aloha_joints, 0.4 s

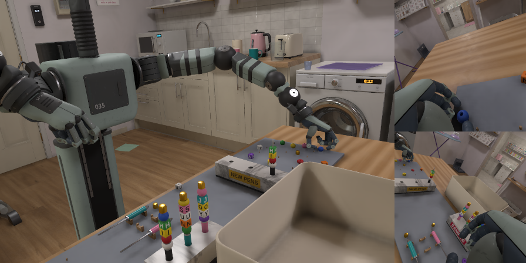R joints 143 69 58 104 59 -30 -60, 471 -273 221, -14 32 -94, 91 41 0, 16, tips 14 19 90, 14 59 92, 5 36 63, -8 34 55. L joints 101 49 52 64 25 -3 -27, 669 394 12, 20 -37 -91, -87 -49 1, 16, tips 14 -20 90, 14 -59 92, 5 -37 62, -8 -34 55. Torso joints 643. Base. Camera 1002 -510 410, -66 68 -32, 74 67 -8
[1.757, 0.862, 0.916, 1.118, 0.429, -0.051, -0.476, 0.19, 0.014, -0.020, 0.090, 0.014, -0.059, 0.092, 0.005, -0.037, 0.062, -0.008, -0.034, 0.055, 2.498, 1.201, 1.008, 1.819, 1.027, -0.515, -1.042, 0.20, 0.014, 0.019, 0.090, 0.014, 0.059, 0.092, 0.005, 0.036, 0.063, -0.008, 0.034, 0.055, 0.643, 0.000, 0.000, 0.000]

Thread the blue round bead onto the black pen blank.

[1.743, 0.860, 0.914, 1.113, 0.414, -0.047, -0.474, 0.19, 0.015, -0.020, 0.090, 0.014, -0.058, 0.092, 0.005, -0.037, 0.061, -0.008, -0.034, 0.055, 2.499, 1.201, 1.009, 1.819, 1.027, -0.515, -1.042, 0.20, 0.014, 0.019, 0.090, 0.014, 0.060, 0.092, 0.005, 0.036, 0.063, -0.008, 0.034, 0.055, 0.643, 0.000, 0.000, 0.000]
